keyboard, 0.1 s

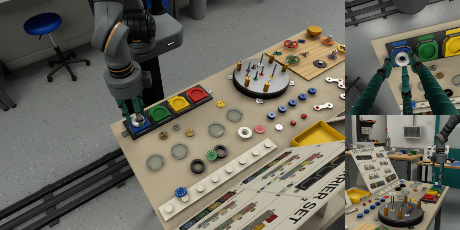R -163 566 463, 0 100 0, 48 0 87, 42. Base. Camera 616, -6 77 64, 100 8 0

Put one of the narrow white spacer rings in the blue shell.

> f2 x4
